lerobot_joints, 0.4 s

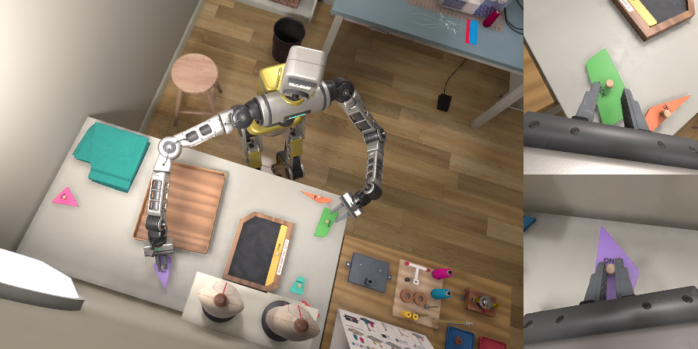R joints 56 85 -75 61 -67 30 -24, 475 -682 89, 68 -15 -72, -22 -98 0, 13. L joints 42 34 -43 88 -98 70 -47, 507 88 64, 14 -68 -72, -98 -20 0, 33. Torso joints 393. Base. Camera 702 -506 1648, -29 20 -94, 34 94 10
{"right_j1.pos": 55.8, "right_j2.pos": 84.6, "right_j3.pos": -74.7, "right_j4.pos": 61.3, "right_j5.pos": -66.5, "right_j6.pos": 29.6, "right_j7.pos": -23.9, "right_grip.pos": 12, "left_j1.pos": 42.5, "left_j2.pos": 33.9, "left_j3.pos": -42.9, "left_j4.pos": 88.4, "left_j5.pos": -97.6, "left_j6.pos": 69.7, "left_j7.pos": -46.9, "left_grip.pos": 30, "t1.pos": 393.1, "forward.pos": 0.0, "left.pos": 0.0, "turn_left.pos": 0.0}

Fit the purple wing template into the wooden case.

{"right_j1.pos": 53.1, "right_j2.pos": 85.8, "right_j3.pos": -71.9, "right_j4.pos": 69.1, "right_j5.pos": -55.8, "right_j6.pos": 33.3, "right_j7.pos": -42.9, "right_grip.pos": 0, "left_j1.pos": 42.5, "left_j2.pos": 33.9, "left_j3.pos": -42.9, "left_j4.pos": 88.4, "left_j5.pos": -97.6, "left_j6.pos": 69.7, "left_j7.pos": -46.9, "left_grip.pos": 30, "t1.pos": 393.2, "forward.pos": 0.0, "left.pos": 0.0, "turn_left.pos": 0.0}
